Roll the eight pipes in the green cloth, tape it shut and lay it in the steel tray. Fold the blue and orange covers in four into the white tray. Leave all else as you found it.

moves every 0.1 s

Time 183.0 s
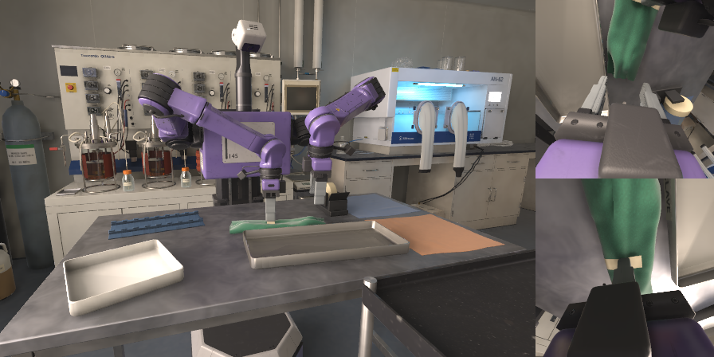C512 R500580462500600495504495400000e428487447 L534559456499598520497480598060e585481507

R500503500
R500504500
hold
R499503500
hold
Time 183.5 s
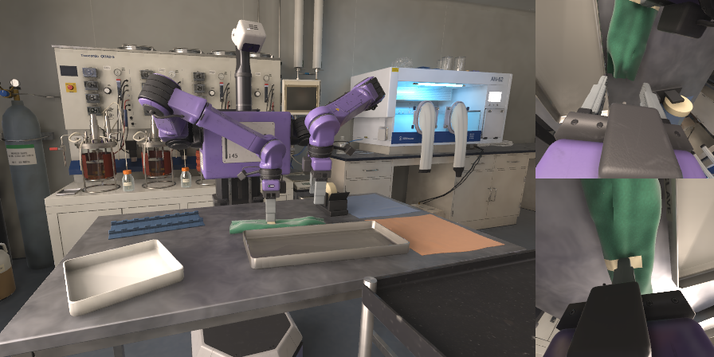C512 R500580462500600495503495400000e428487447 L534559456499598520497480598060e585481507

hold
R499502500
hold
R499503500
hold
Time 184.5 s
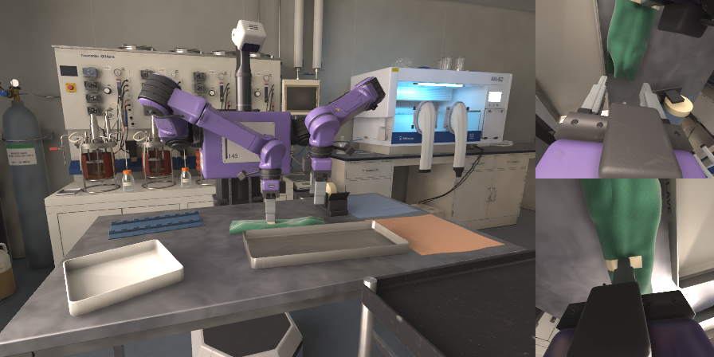C512 R500580462500600495503495400000e427487447 L534559456499598520497480598060e585481507

R500499500503500500500
R499498500506500501500
R499495499509500501500
R499492498511500501500
R500491496510500500500
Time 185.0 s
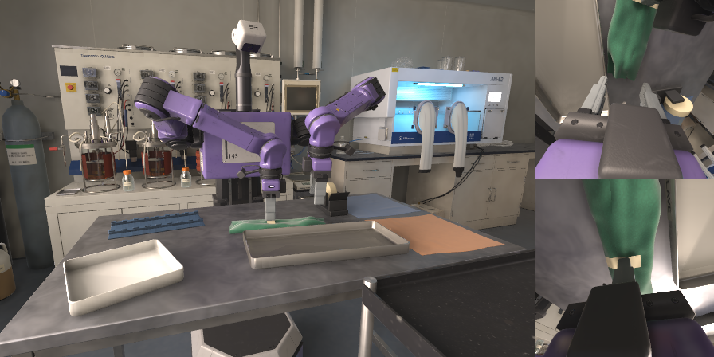C512 R500578462500600505504505400000e425489446 L534559456499598520497480598060e585481507

R500493494508500500500
R500497491
R500499489
R500501490
R500503492
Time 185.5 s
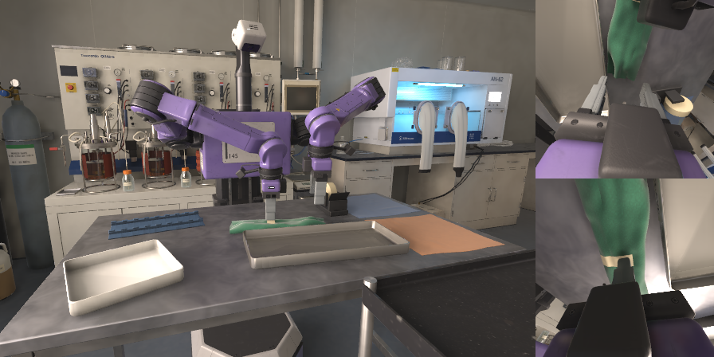C512 R500577458500599511503511401000e423491445 L534559456499598520497480598060e585481507

R500505495
R500507497
R500506499
R500505500
hold
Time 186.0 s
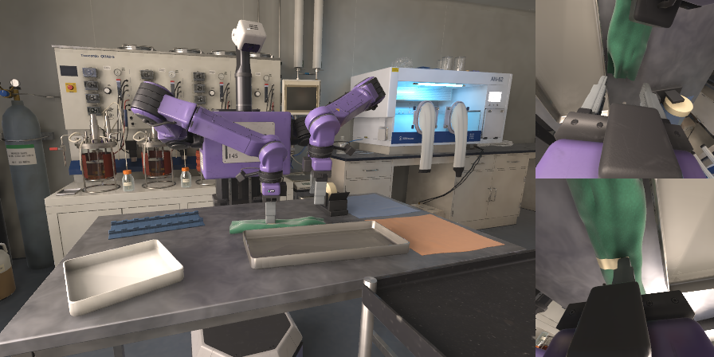C512 R500579457500599511503511401000e423492445 L534559456499598520497480598060e585481507

hold
hold
hold
hold
R500501500
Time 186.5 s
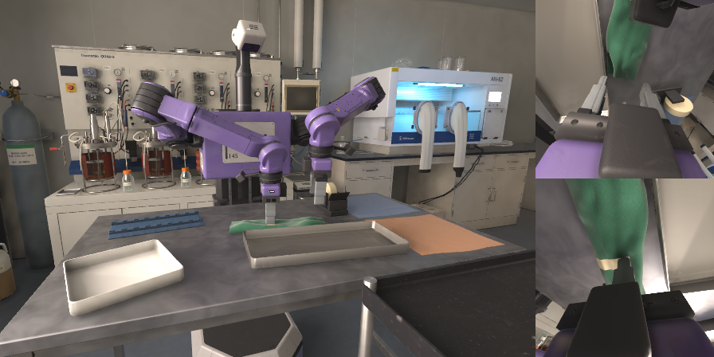C512 R500579457500599511503511401000e423492445 L534559456499598520497480598060e585481507

R500502501
R500503501
R500503501
R500503500
R500503500
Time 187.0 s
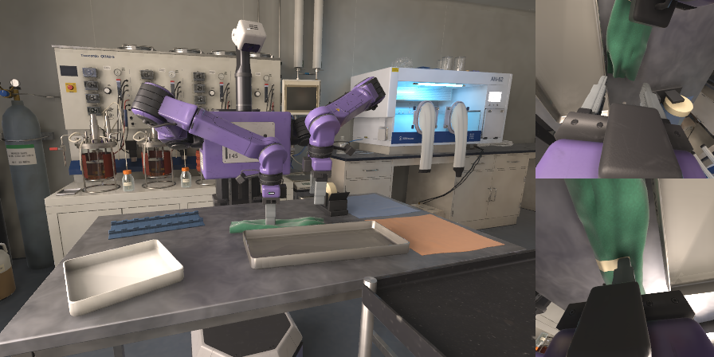C512 R500581457500599511503511401000e424492445 L534559456499598520497480598060e585481507

R500504500
R500504501
R500504501
hold
hold
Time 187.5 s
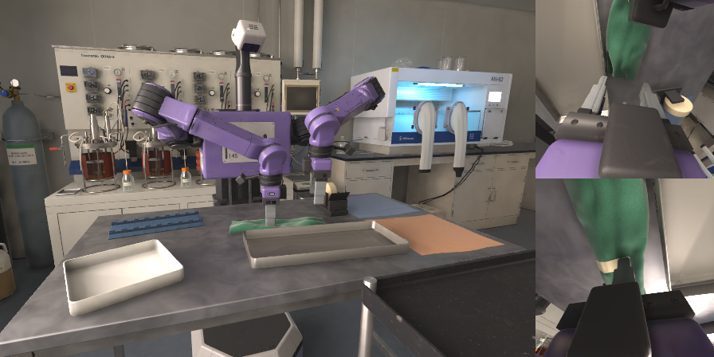C512 R500581457500599510503510401000e424493445 L534559456499598520497480598060e585481507

R500503500
hold
hold
hold
R500502501
hold
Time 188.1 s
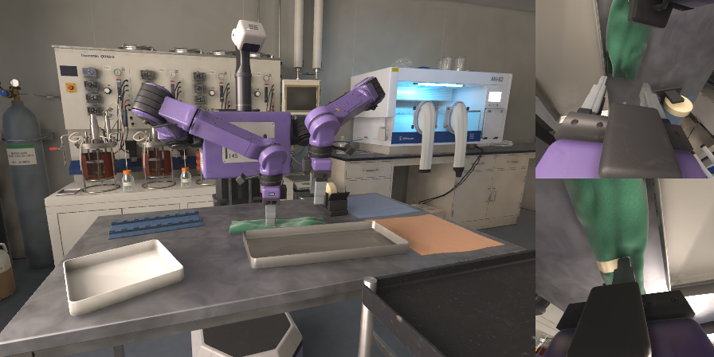C512 R500581457500599510503510401000e424493445 L534559456499598520497480598060e585481507

hold
hold
R500499500499500501500 L499500500497500500505
R500495500497500501510 L497501501494500500513
R500490500495500500507 L496502502490500500500
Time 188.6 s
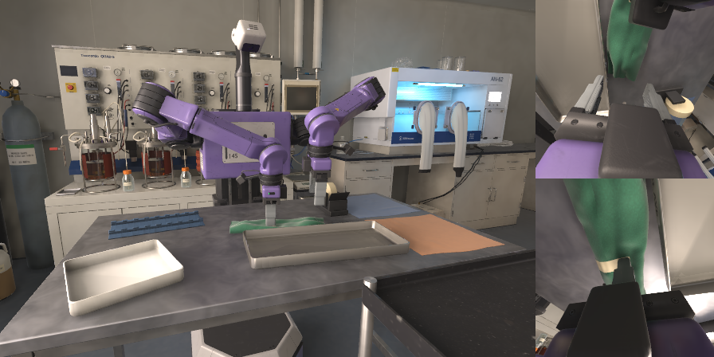C512 R500581457499600510503510401000e424492445 L534560456500598519497481598073e585480508

R500484501494500500506 L494503504488500499507
R498483501494500500500 L493504504487500499500
R496483501495500500517 L490504504489500499504
R492487502496500500500 L488506504492500500500
R489491502498500500519 L486507504496500500503
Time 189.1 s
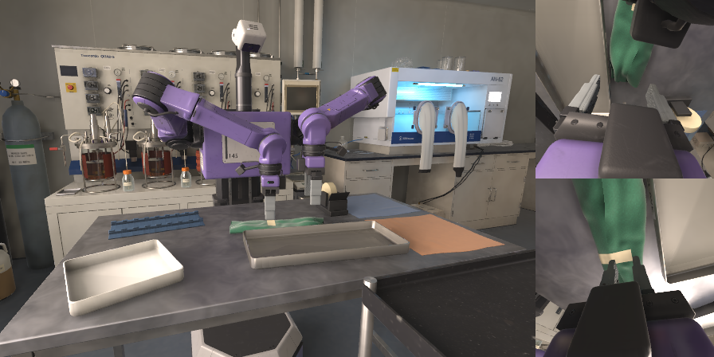C512 R499574458499600501503501400029e423485448 L531561457500600501496499600084e588479512

R486494503499500500500e486496501 L485508504
R485495504500500500519 L484508505500500500503
R484494504 L483508505
R484495504500500500517 L483508505500500500503
R485495504 L484508505
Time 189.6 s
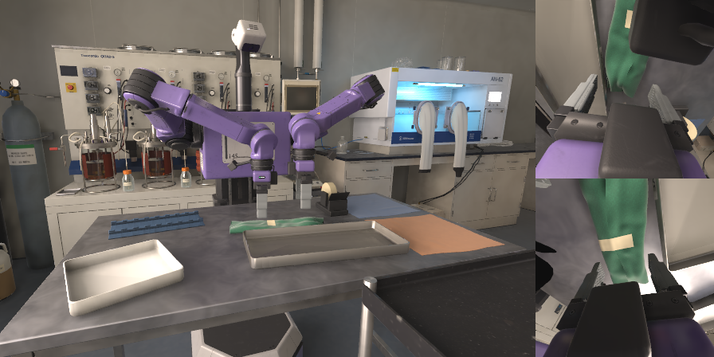C512 R493572459500600500503500400084e417483448 L524565459501600500496500600093e584478508

R486497503500500500508 L485508505e495503491
R488498503 L487509504e496504491
R490501502 L490511503
R493503502 L492512502
R495505502 L494512502
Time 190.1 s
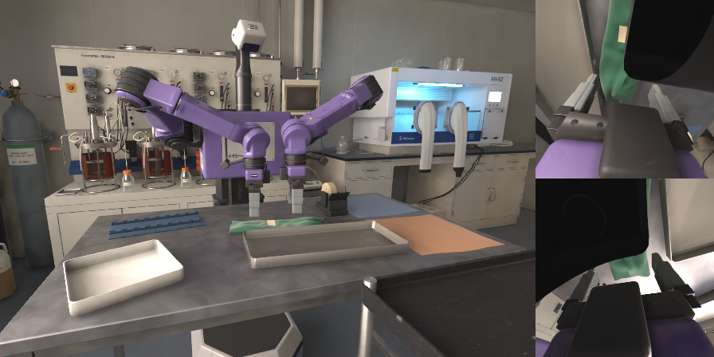C512 R488571460500600500503500400092e412482449 L519569461501600500496500600093e582480504

R497505502 L496510501
R498504501 L497508501
hold
hold
hold
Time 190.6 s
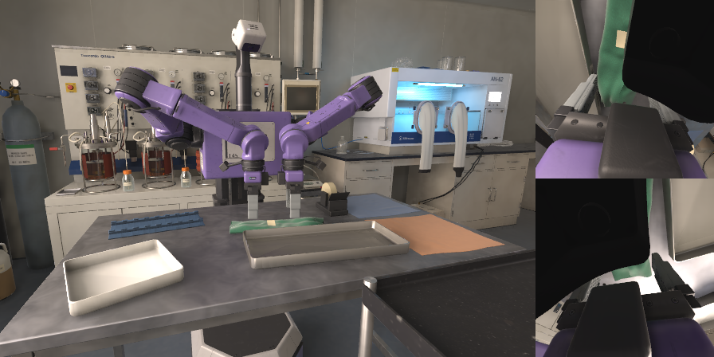C512 R487573461500600500503500400092e412482449 L517572461501600500496500600093e581481502

L500500500
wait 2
R500501500
R501504499
R501506499
R502507498
R501507499
R501507499e501506497
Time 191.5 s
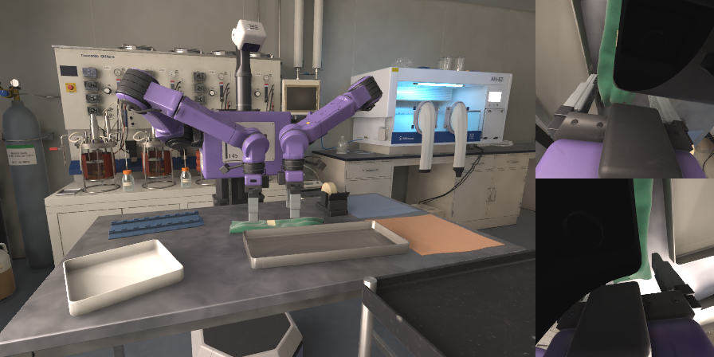C512 R488575460500600500503500400092e413483448 L517572461501600500496500600093e581481502

R501507499e501507497
R501506499
R501507499
R501507499
R501507500
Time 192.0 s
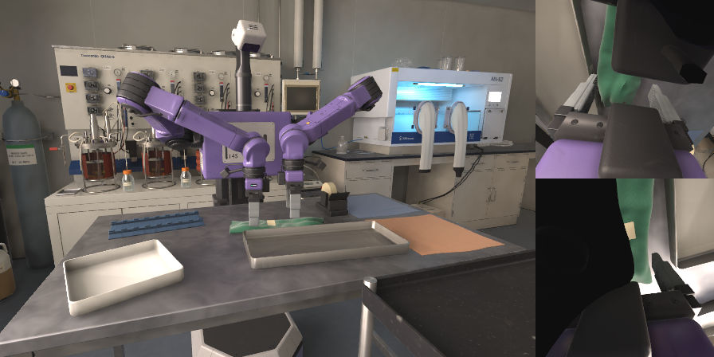C512 R488578460500600500503500400092e414486447 L517572461501600500496500600093e581481502

R500506500
R500507500
R500507500
R500507500
R500507500
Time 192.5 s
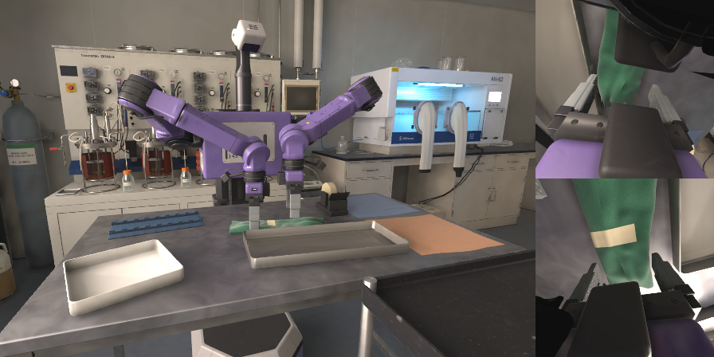C512 R488581460500600500504500400092e415487447 L517572461501600500496500600093e581481502

R500507500
R500506500
R500504500
R500503500
hold
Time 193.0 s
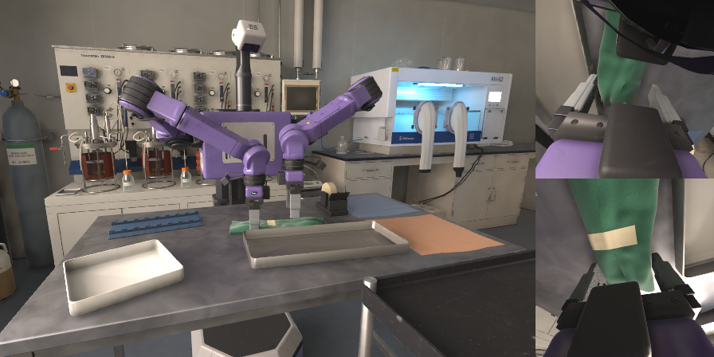C512 R488583460500600500503500400092e416488446 L517572461501600500496500600093e581481502

hold
hold
R500499501
R500499502500500500494
R500499503
R500500503500500500494
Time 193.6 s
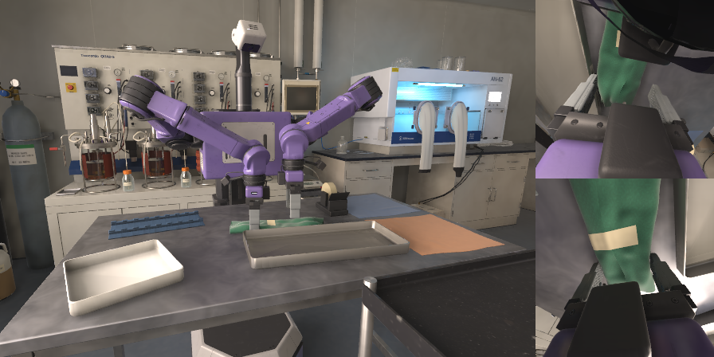C512 R488583460500600500503500400086e416488446 L517572461501600500496500600093e581481502

R500500503
R499500503500500499495
R499500503
R499500503500500500496
R500500503500500500500
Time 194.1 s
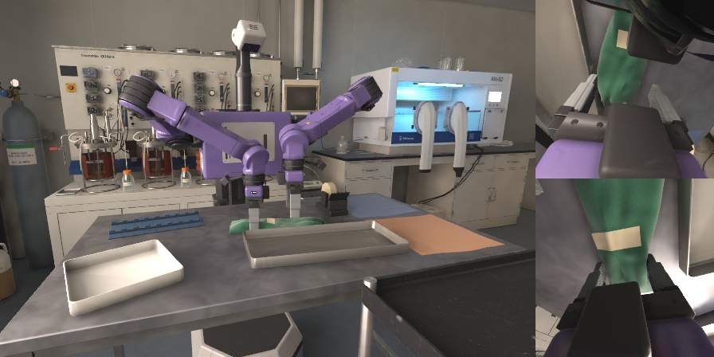C512 R488583461500600500503500400072e416488446 L517572461501600500496500600093e581481502

R500500503500500500495
R500500504
R500500504500500500497
hold
R500499503500500500496e499502499
